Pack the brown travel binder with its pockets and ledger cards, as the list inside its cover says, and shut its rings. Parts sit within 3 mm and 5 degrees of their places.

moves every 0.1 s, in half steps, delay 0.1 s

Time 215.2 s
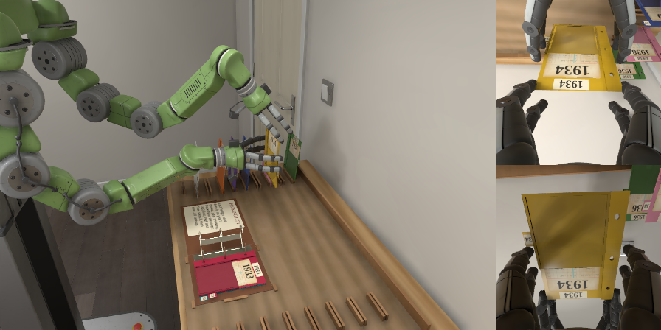C528 R518622504596504526474497596126t518425646i518575646m482576646r482424646e396625440 L523600505557580517474497597122t518569647i518432646m482441648r482560648e425595508

hold
Rt500504501i500498501m500497501r500504501
Rt500509501i500493501m500491501r500510501
Rt500510501i500489501m500489501r500511501
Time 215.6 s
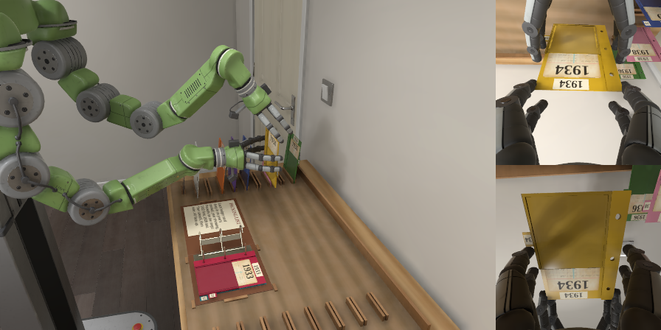C528 R518622504596504526474497596126t518427646i518575646m482574646r482426646e396625440 L523600505557580517474497597122t518569647i518432646m482441648r482560648e425595508

Rt500504500i500494500m500495500r500505500
Rt500499501i500498501m500498501r500502501
Rt500503502i500493503m500492503r500508503
Rt500507503i500488504m500487504r500513504
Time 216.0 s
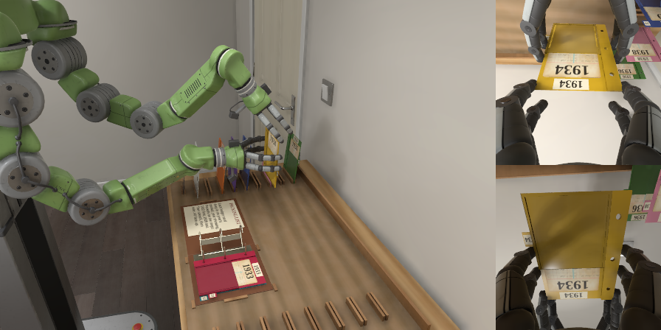C528 R518622504596504526474497597123t518430647i518570646m482570646r482431646e396625440 L523600505557580518474497597122t519569647i518432646m482441648r482560648e425595508

Rt500507502i500489503m500488503r500512503
Rm500489503
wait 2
Lt500498500i500504501
Lt501500500i500500501
Lt500501500i500499500m500499500r500501500
Lt500502500i500499500m500498500r500502500
Lt500502500i500498500m500497500r500503500
Lt500503500i500497500m500496500r500504500
Lt500506499i500493499m500488499r500512499
Lt500503500i500496500m500488499r500511499
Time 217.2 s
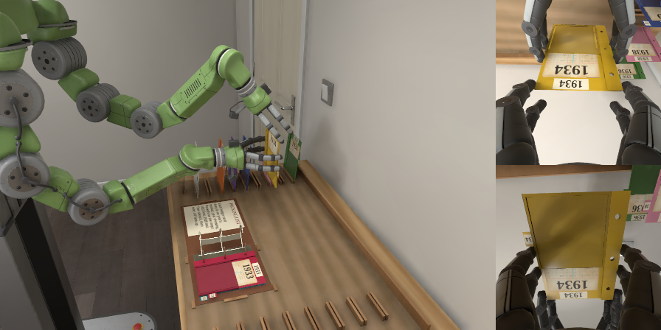C528 R518622504596504526474497597121t518431648i518568647m482568647r482432647e396625440 L523600505557580517474497597126t519573646i518428646m482438648r482563648e425595508

Lm500491499r500508499
Li500501501m500496499r500503499
R497502498 L496494502
R495508497 L495488504
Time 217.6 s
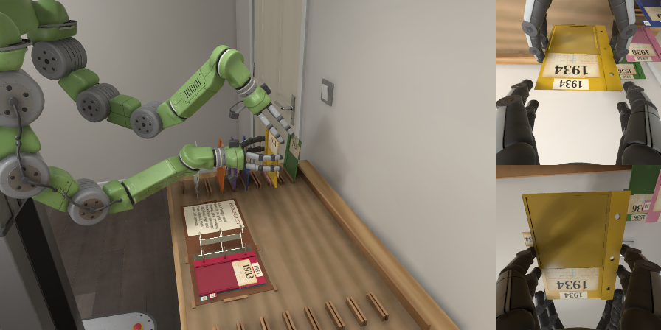C528 R518622504596504526474497596121t518431648i518568647m482568647r482432647e396625440 L523600505557580517474497597126t519576646i518424645m482426647r482574647e425595508

R493514486499500504500 L488484511i500501500
R492520473497500512500 L477484523t500499500r500501500
R489522456494500520500 L460498541499500502500
R487518441491500528500 L444516557
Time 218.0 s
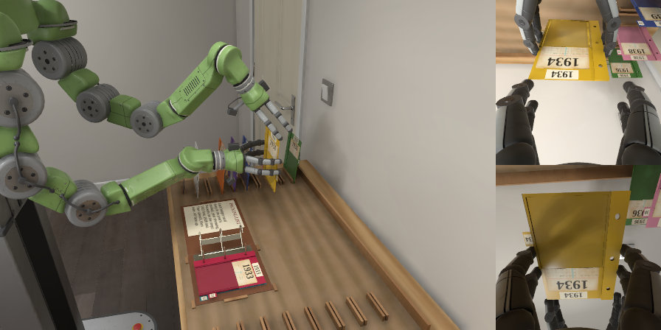C528 R517625501596508526474497597121t518431648i518568647m482568647r482432647e395625438 L521598507557580517474497597126t519576646i518425646m482425646r482575646e425595509

R487514433492500533500 L432532568498500503500
R489510432490500537500 L428538574
R489512432488500538500 L428540577498500503500
R489512432488498538500 L428542577498500503500
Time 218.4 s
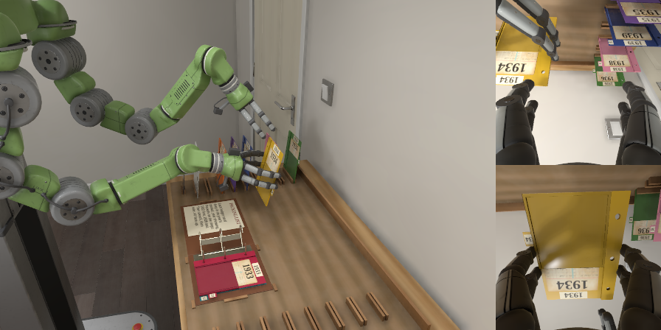C528 R515630487592531525475498597121t518431648i518568647m482568647r482432647e391619433 L508603520557581516475498597126t519575646i518425646m482425646r482575646e416604516

R489514432491500538500 L433544577498500503500
R490512430491500538500 L437548578498500503500
R490512430491500538500 L447550578
R489514432488500538500 L461550575
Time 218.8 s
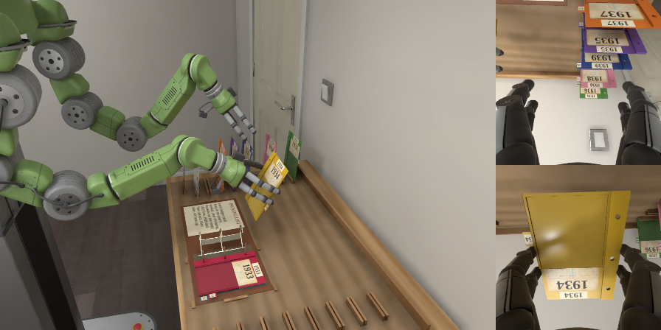C528 R512633473580556523474498597121t518431648i518568647m482568647r482432647e392614431 L494613536555582514475500597126t519575646i518425646m482425646r482575646e404614525

R486516432488500538500 L474542562501498503500
R479518432488500538500 L482532544
R472522435488500538500 L491518523
R464526436488500538500 L494506508500500500500
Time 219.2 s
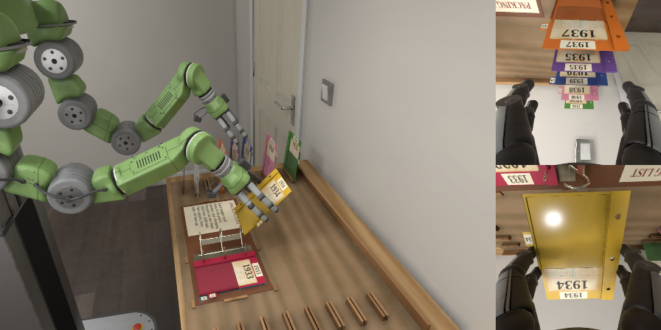C528 R509638458562576518474498597121t518431648i518568647m482568647r482432647e397608430 L488622550554583514475500597126t519575646i518425646m482425646r482575646e396619530

R461528437490500539500
R460528439490500537500
R458528440488502538500
R458530440488502538500
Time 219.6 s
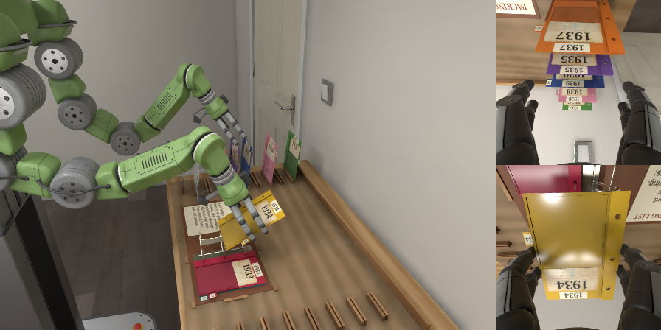C528 R501644445539591512474498597121t518431648i518568647m482568647r482432647e401604429 L488623551554583514475500597126t519575646i518425646m482425646r482575646e396620530

R462532442490500537500
R463538448491500535500
R468540459491500530500
R474544475493500524500
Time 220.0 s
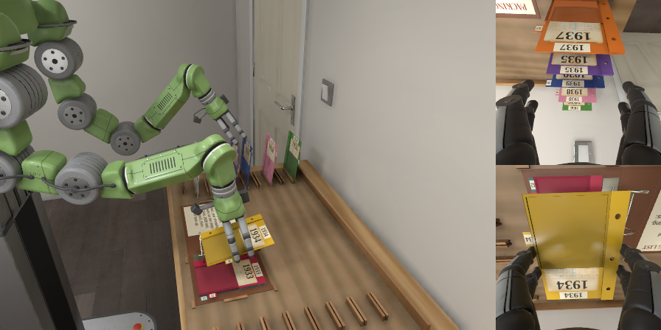C528 R492651433514599506475498597121t518431648i518568647m482568647r482432647e406600427 L488623551554583514475500597126t519575646i518425646m482425646r482575646e396620530

R480542486493500517500
R487532494496500509500
R493518500
Rt500505501r500513503
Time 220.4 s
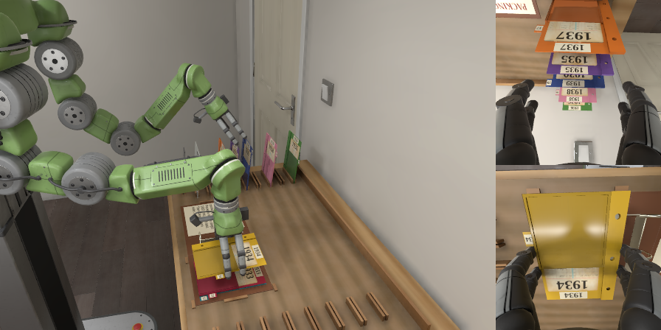C528 R488660429501600502475499597121t518431648i518568647m482568647r482432647e410600427 L488623551554583514475500597126t519575646i518425646m482425646r482575646e396620530

R497500501
hold
hold
hold
R499500502499500502500 L503504502t500502499i500498499m500498499r500501499
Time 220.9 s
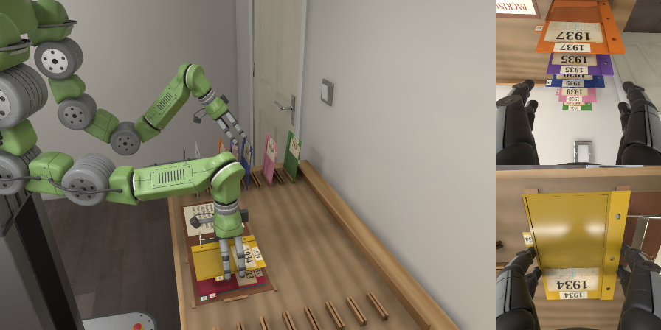C528 R488661429501600502475499597121t518431647i518568647m482568647r482432647e410601427 L488623551554583514475500597126t519575646i518425646m482425646r482575646e396620530

R499502502 L509512504
R498508499 L514522507
R498512499 L514532507
R498516499497500501500 L508536506
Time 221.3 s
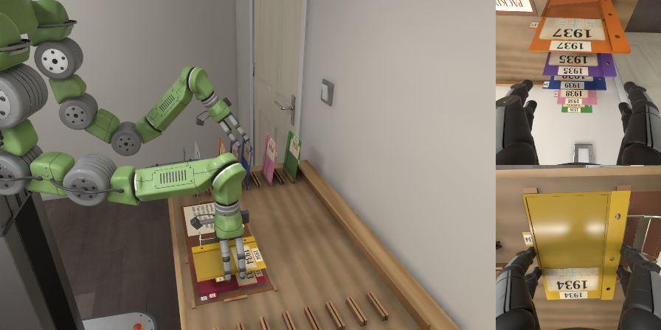C528 R488662429500600501475499597121t518431647i518568647m482568647r482432647e410601427 L491626552554583514475500597126t519577645i518423645m482423645r482576645e396620530

R497520501 L502534501
R497524501 L497524501
R497526501 L496516499
R497526501
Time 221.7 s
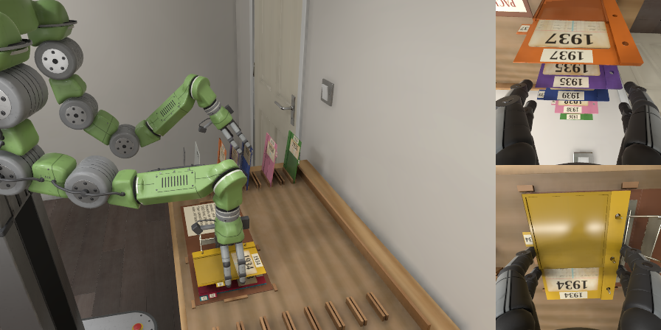C528 R488667429499600500475500597121t518431647i518568647m482568647r482432647e411603427 L492632552554583514475500597126t519577645i518423645m482423645r482576645e394622530

R497526501
R498520499
R498512499
hold
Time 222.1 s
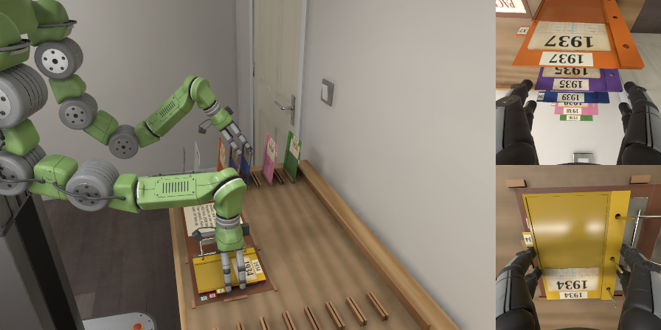C528 R488672429499600500475500597121t518431647i518568647m482568647r482432647e411605427 L491633552554583514475500597126t519577645i518423645m482423645r482576645e394623530

hold
hold
Rt500503501i500495502m500494502r500506502 Lt500491501i500505501m500506501r500495501
Rt500501500i500500501m500500501r500500501 Lt500486501i500510501m500512501r500489501
Rt500499500i500501500m500501500r500499500 Lt500488501i500510501r500489501
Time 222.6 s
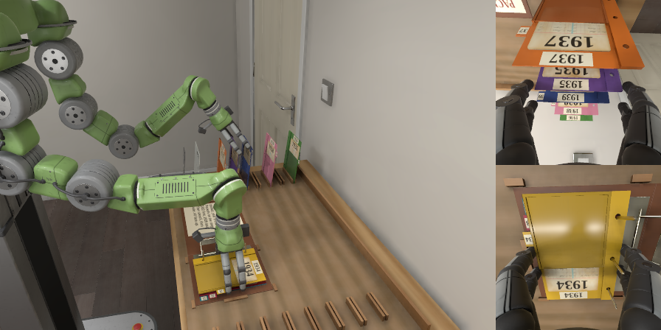C528 R488672429500600500475500597122t518431647i518569647m482569647r482431647e411605427 L491633552554583514475500597126t519571646i518426646m482427646r482573646e394623530

Rt500498500i500501500m500501500r500499500 Lt500499500i500504500r500494500
Rt500497500i500502500m500502500r500498500 Lt500503500i500504501r500498500
Rt500497500i500503500m500503500r500497500 Lt500499502i500509503m500505502r500495502
Rt500496499i500504499m500504499r500496499 Lt500496502i500508503
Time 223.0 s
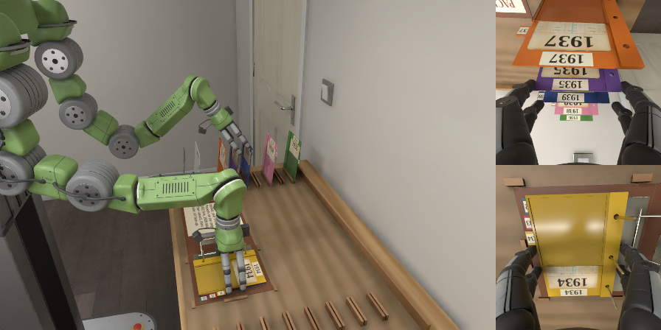C528 R488672429500600500475500597126t518428647i518572647m482572647r482429647e411605427 L491633552554583514475500597123t519569646i518430645m482435646r482564647e394623530

Rr500497499 Lt500494502i500508502m500506501r500495501
hold
hold
R497496501r500499500
R497488501 L494496498
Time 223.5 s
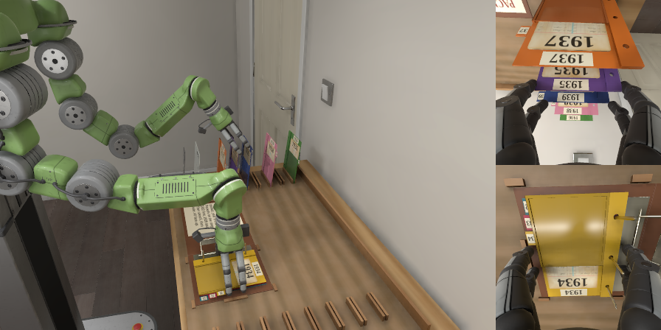C528 R488672429500600500475500597126t518425646i518575646m482575646r482426646e411605427 L491633552554583514475500597121t519569647i518431646m482442648r482559648e394623530

R497474501 L488492497
R497458501 L483488496
R497444501 L482486498
R499432502 L485488497
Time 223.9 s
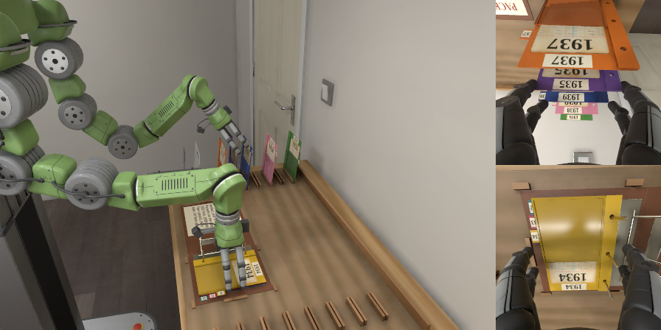C528 R488668429500600500475500597126t518425646i518575646m482575646r482425646e410603427 L490632552554583514475500597121t519569647i518431646m482442648r482559648e393623530

R498426503 L491492499
R498426503
R497438505
R497454505e506488502 Le502498501
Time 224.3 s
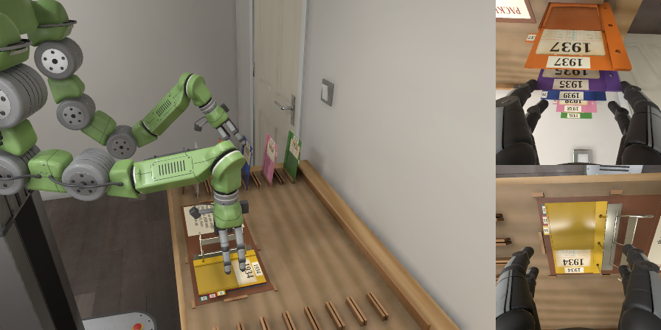C528 R487653430500600500475500597126t518425646i518575646m482575646r482425646e410597427 L488630551554583514475500597121t519569647i518431646m482442648r482559648e392623530

R498474503e506496502
R497488501e506498499
Re503498499
hold
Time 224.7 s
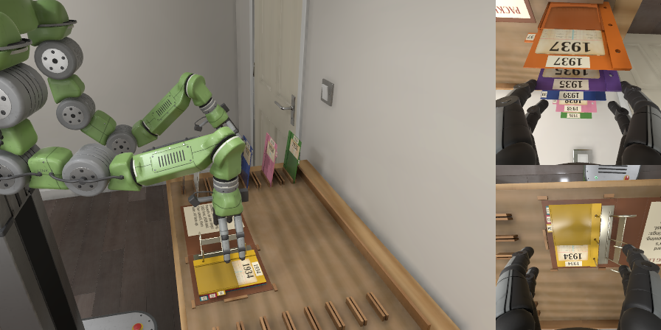C528 R487647431500600500475500597126t518425646i518575646m482575646r482425646e411595427 L488630551554583514475500597121t519569647i518431646m482442648r482559648e392622530

hold
Rt500496498i500504498m500504498r500496498 L497494498
L497488498
Rt500497498 L499482494
R500498500501500498500i500502499 L502476487
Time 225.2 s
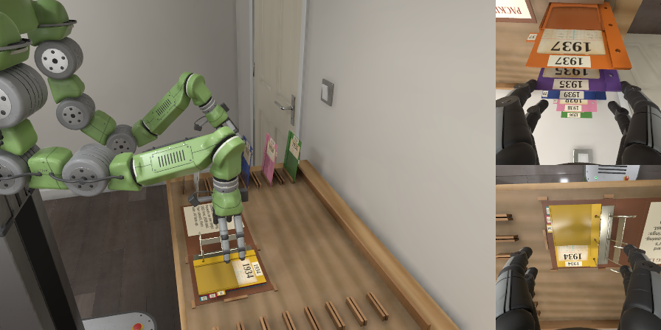C528 R487647431499600500475500597126t518422645i518577645m482577645r482422645e411595427 L488630551554583514475500597121t519569647i518431646m482442648r482559648e392622530

R504496505502500494500 L506472473
R508494513502500489500 L510468461501500498500
R516490526505498482500 L514464444
R526486537508498474500 L516462431499500497500
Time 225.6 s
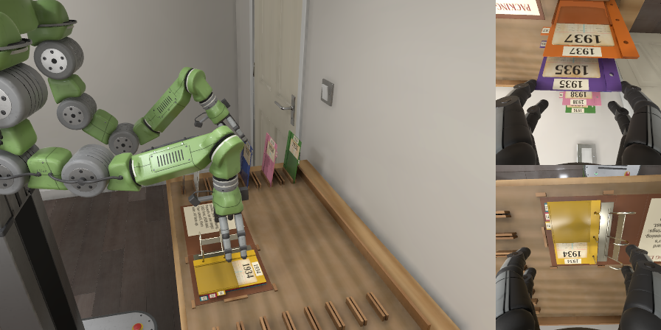C528 R488646432503600501475500597126t518421644i518579644m482579644r482421644e410596427 L490624546555583514475500597121t519569647i518431646m482442648r482559648e395620528

R532484546508500467500 L520462417501500496500
R534482550510500463500 L524468408
R536482551512500462500 L530466407
R536482551510500461500 L535464410499502497500
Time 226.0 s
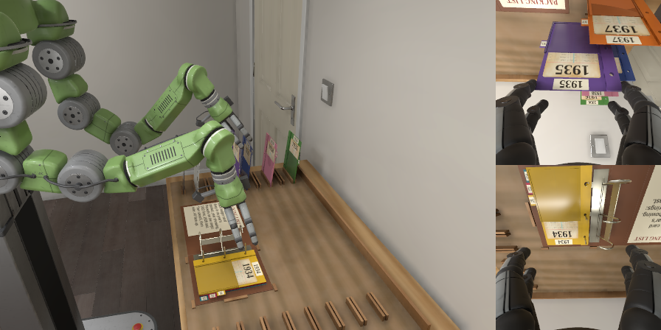C528 R496643441525597507474500597126t518421644i518579644m482579644r482421644e406600429 L494617529556581515474500597121t519569647i518431646m482442648r482559648e401617522

R536482551510500461500 L541460422501502496500
R536482551512500462500 L548456433
R534484553512500462500 L555448448
R530484555510500461500 L560444458499500497500
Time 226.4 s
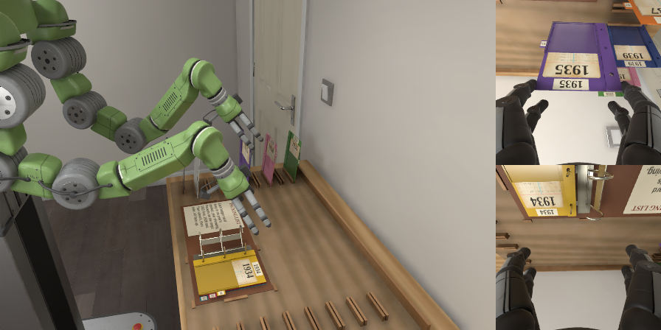C528 R505639452549586513474500597126t518421644i518579644m482579644r482421644e400606430 L503609513557580516475499597121t519569647i518431646m482442648r482559648e410609513

R518488558510500461500 L560446473
R506490562510500461500 L555450484
R498492564512500462500 L544458492
R494492566512500462500 L535464495
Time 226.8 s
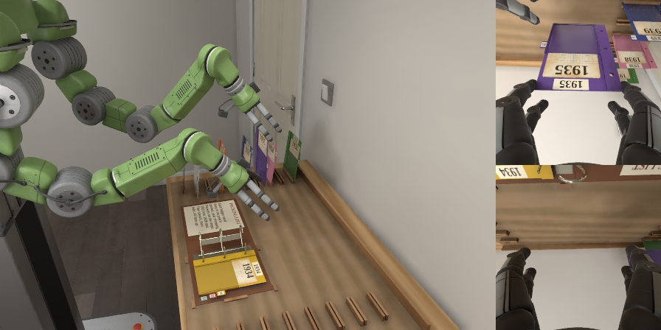C528 R510636464571568518475500597126t518421644i518579644m482579644r482421644e394612431 L516599506558580516475499597121t519569647i518431646m482442648r482559648e422597509

R491494566510500461500 L523476499
R490492568510500461500 L514484500
R491492566512500462500
R491492566512498462500
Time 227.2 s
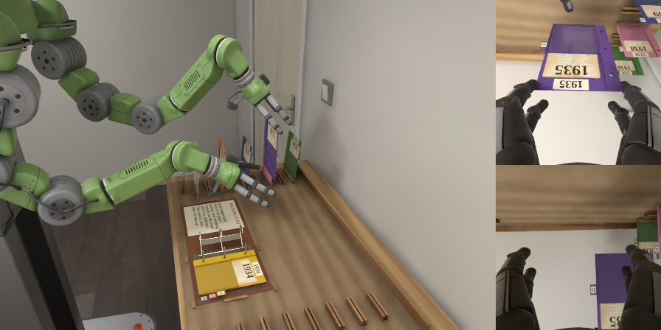C528 R510634477586546522475500597126t518421644i518579644m482579644r482421644e387618430 L522594505558580516475499597121t519569647i518431646m482442648r482559648e427591508

R491494566510498461500
R491494566509500462500
R493494563509500465500
R495494557510500468500
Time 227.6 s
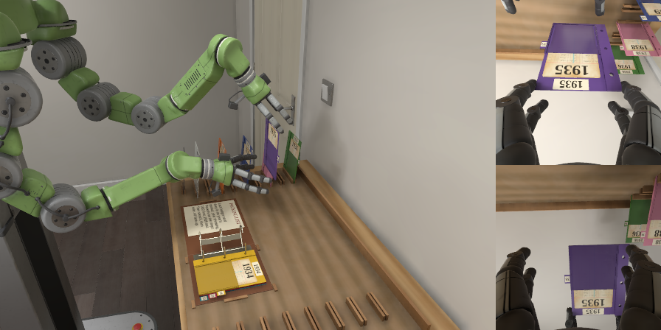C528 R508633491595520525475500597126t518421644i518579644m482579644r482421644e386624431 L523593505558580515475500597121t519569647i518431646m482442648r482559648e427591508

R495496543507500476500
R495494525504498483500
R495494511501498491500 L497496501
hold
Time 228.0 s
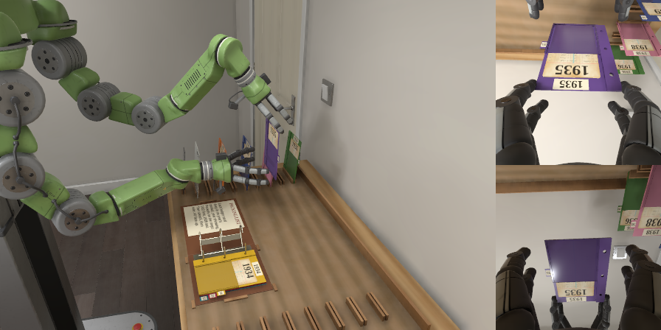C528 R508631501597501526474500597126t518421644i518579644m482579644r482421644e388629434 L523593505558580515475500597121t519569647i518431646m482442648r482559648e427591508

hold
hold
R504500501t500504502i500497501m500497501r500503501 L497500501502500501500
R511500502500502500500t500506503i500493503m500493503r500508503
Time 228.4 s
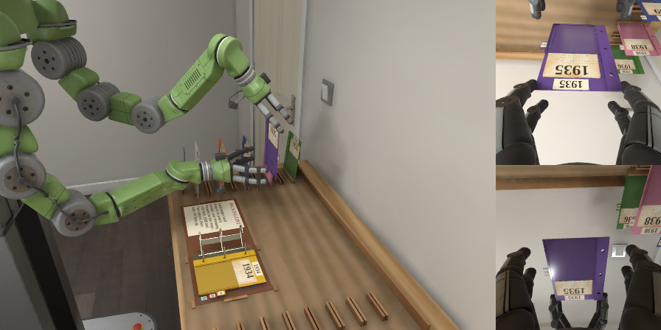C528 R508631501597500526474500597126t518421644i518579644m482579644r482421644e389629434 L523593505558580515475500597121t519569647i518431646m482442648r482559648e427591508

R521498505t500503501i500497501m500498501r500503501 L498498499502500501500
R530496509502502501500t500502501i500496501m500497501r500504502
R535498509t500499500i500501500m500501500r500498500 L497498501
R532498510501502503500
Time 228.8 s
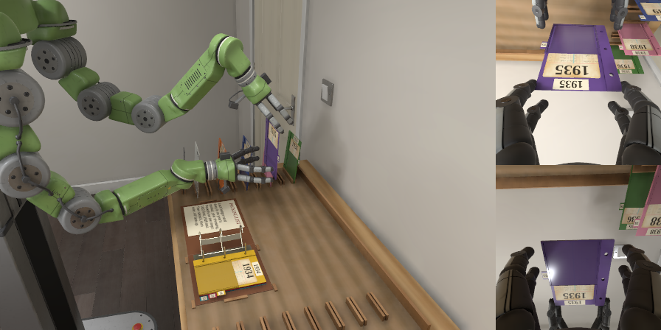C528 R512631502597500525475499597126t518425646i518574646m482575646r482426646e392629437 L523593505558580516475498597121t519569647i518431646m482442648r482559648e427590508

R522498507r500498499
R514496505
hold
R500498500
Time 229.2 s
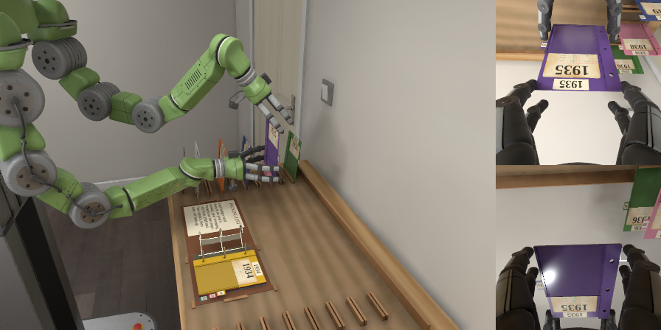C528 R518631504597501524476499597126t518424646i518576646m482576646r482424646e396627440 L523593505558580516475498597121t519569647i518431646m482442648r482559648e427590508

hold
hold
Rt500505501i500497501m500497501r500503501
Rt500507501i500491501m500491501r500508501 Lt500496501i500509502
Ri500489501m500489501r500511501
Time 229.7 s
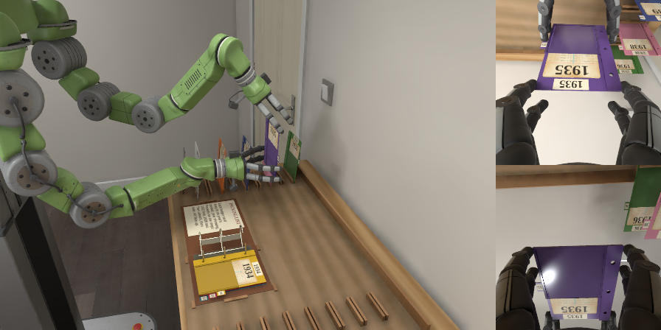C528 R518631504597501524476499597126t518426646i518575646m482575646r482425646e397627440 L523593505558580516475498597121t519569647i518431646m482442648r482559648e427590508

Rt500504500i500495500m500495500r500506500
Rt500501501i500499501m500499501r500502501
Rt500504502i500493503m500493503r500508503
Rt500506503i500488504m500488504r500511504
hold
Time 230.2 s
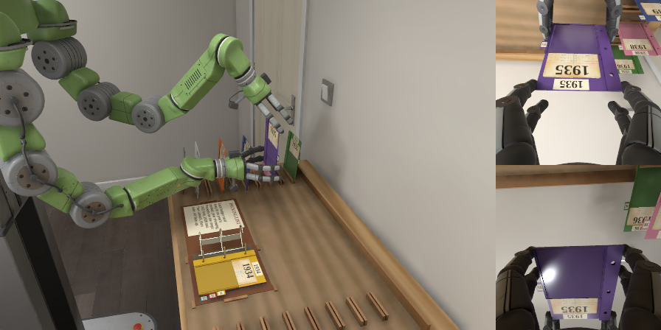C528 R518631504597501524476499597123t518430647i518569647m482569647r482431647e397627440 L523593505558580516475499597122t519569646i518432646m482442648r482559648e427590508

Ri500490503
Ri500491502m500490502 L497498501503500499500
hold
hold
Lt500496501i500506502
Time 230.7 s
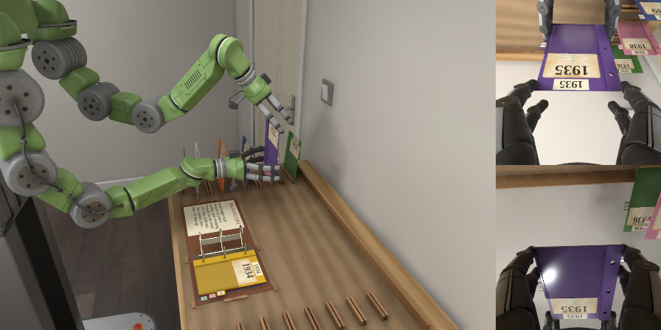C528 R518631504597501524476499597122t518430648i518568647m482568647r482431647e397627440 L523593505558580517475498597122t519569646i518432646m482442648r482559648e427590507

Lt500499500i500502501
Lt500501500i500499500
Lt500502500m500498500r500502500
Lt500502500i500499500m500497500r500503500
Lt500502500i500498500m500496500r500504500
Lt500504500i500495500m500492500r500508500
Lt500505499i500494499m500487499r500512499
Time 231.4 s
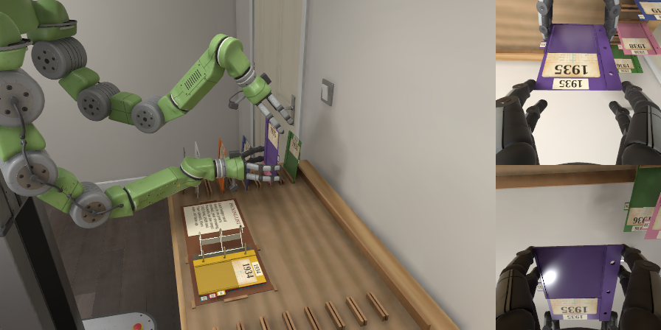C528 R518631504597501524476499597121t518430648i518568647m482568647r482431647e397627440 L523593505558580517475497597126t519572646i518429646m482440648r482561648e427590507

Lt499503499i500497500m500489498r500510498
Lt499500500i500500501m500493499
Lm500497499r500503499
R497504498 L497492501
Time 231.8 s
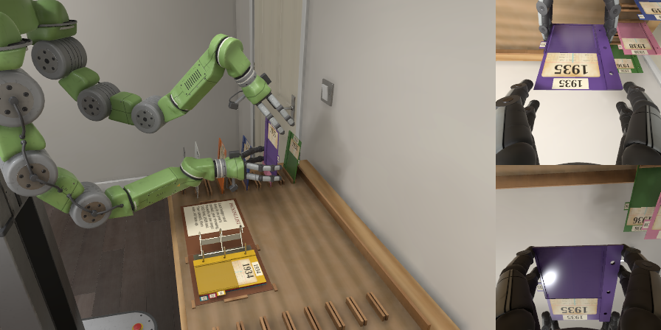C528 R518631504597501524476499597121t518430648i518568647m482568647r482431647e397627440 L523593505558580517475497597126t518576645i518424645m482427646r482573647e427590507

R496510492501500503500 L498484506498500499500
R493516478499500509500 L504484519
R490516464497500515500 L512492535499500497500
R487512448493500524500 L525510556502500494500
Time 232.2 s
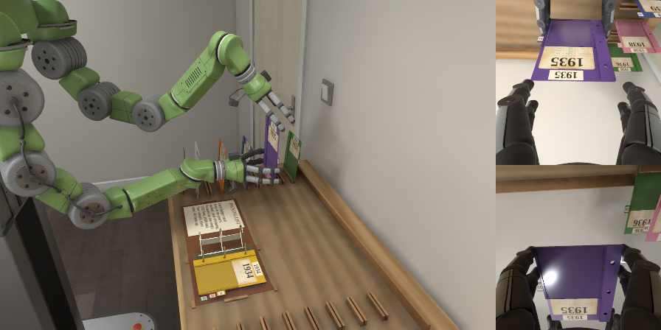C528 R518633502597504524476498597121t518430648i518568647m482568647r482431647e396627439 L523591506558580517475498597126t518576646i518424646m482425646r482575646e428589508

R488504436491500530500 L534526574501500491500
R486498432491500535500 L539540585501500491500
R487498431490500537500 L541544589501500488500
R489496432488500538500 L543548590501500488500
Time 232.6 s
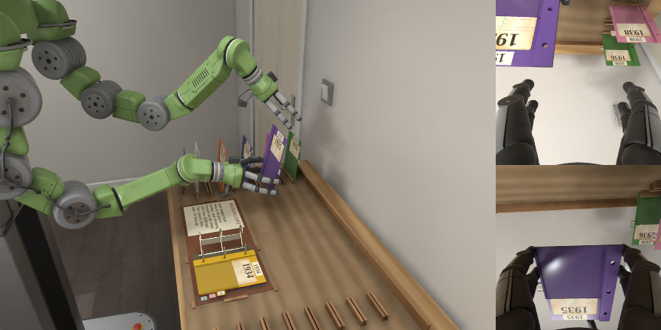C528 R515636489594525523476499597121t518430648i518568647m482568647r482431647e391622433 L531596520562577517475498597126t518576646i518425646m482425646r482575646e429592516

R489496432490500539500 L541548589502500489500
R489498432491500538500 L541548589502500489500
R489498432491500538500 L541548589501500488500
R487500431490500539500 L534550589500500490500
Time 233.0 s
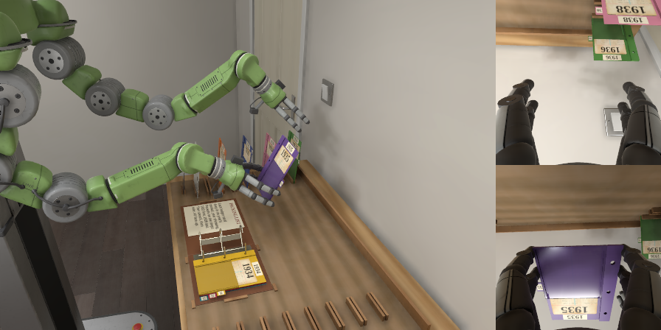C528 R513636475584550521476499597121t518430648i518568647m482568647r482431647e390615431 L540606539567572518475499597126t518576646i518425646m482425646r482575646e429595525

R482500430490500539500 L522550588501500491500
R471508429488500538500 L505552581
R458514427488500538500 L494548573
R442522429490500539500 L487536554
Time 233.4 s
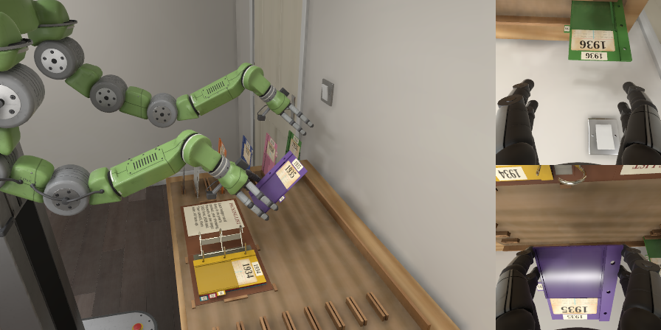C528 R509637460567572517476499597121t518430648i518568647m482568647r482431647e394609430 L546617557570569518475500597126t518576646i518425646m482425646r482575646e429596534

R434528431490502539500 L488522535
R429532430488502538500 L492508516
R429532427488500538500e500490493
R429534427490500539500e505498493
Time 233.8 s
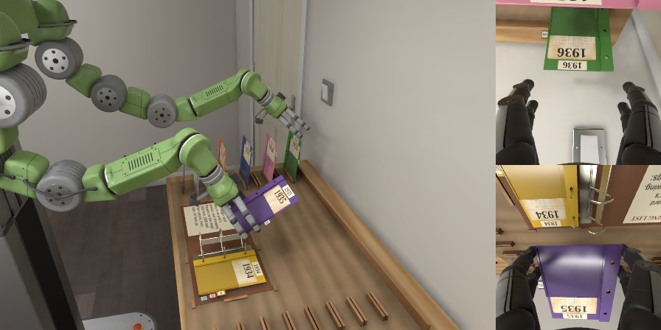C528 R495643446545588512475500597121t518430648i518567647m482568647r482431647e392605428 L544622565570569518475500597126t518576646i518425646m482425646r482575646e427598538

R431534431490502539500e507500493
R434538438488502538500e509500494
R439542444489502534500e508502496
R452546460491502528500
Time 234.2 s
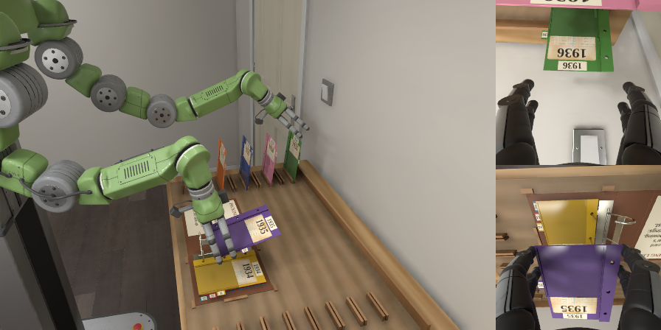C528 R480651431520598506475499597121t518430648i518567647m482568647r482431647e392605426 L544622565570568519475500597126t518576646i518425646m482425646r482575646e427598538

R467548477493500522500
R481538489495500514500
R489526495
R496514499
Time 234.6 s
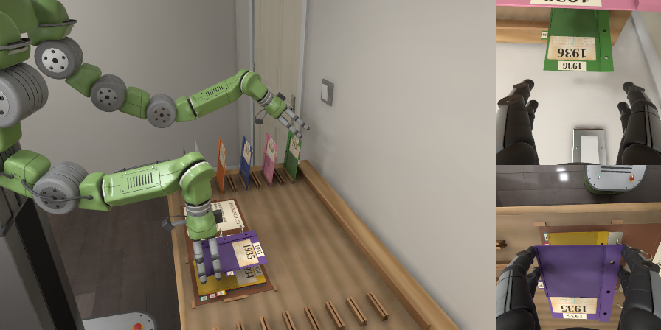C528 R473660425504600501475500597121t518430648i518567647m482568647r482431647e393606426 L544622565570569519475500597126t518576646i518425646m482425646r482575646e427598538

R497504501499500502500t500505501m500489503
hold
hold
hold
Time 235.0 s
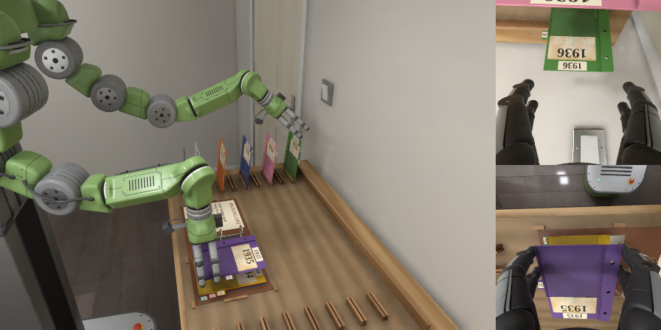C528 R472662425503600500475500597121t518430647i518567647m482567647r482431647e393606426 L544622565570569519475500597126t518576646i518425646m482425646r482575646e427598538

R497498501498500499500 L503504499t500501499i500498499m500498499r500502499
R499500502496500499500 L509510501
R499504502496500499500 L512522503i500499499
R499508502496500499500 L514530505501502498500
